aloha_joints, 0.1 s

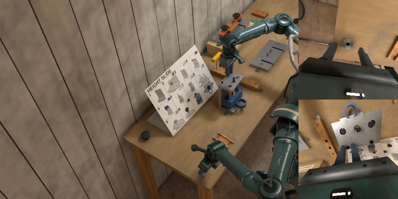R joints 105 17 -93 83 -76 94 -113, 481 -37 199, -1 -1 -100, 2 100 -1, 18. L joints 87 108 -98 128 -103 64 22, 322 443 60, 31 -1 -95, -1 -100 0, 66. Torso joints 332. Base. Camera -235 1193 1531, 52 -46 -72, -77 -62 -15
[1.517, 1.886, -1.716, 2.237, -1.796, 1.109, 0.388, 0.60, 1.829, 0.299, -1.615, 1.448, -1.327, 1.641, -1.968, 0.16, 0.332, 0.000, 0.000, 0.000]

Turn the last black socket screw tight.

[1.518, 1.886, -1.716, 2.237, -1.796, 1.109, 0.388, 0.60, 1.801, 0.300, -1.575, 1.452, -1.362, 1.668, -2.469, 0.16, 0.332, 0.000, 0.000, 0.000]
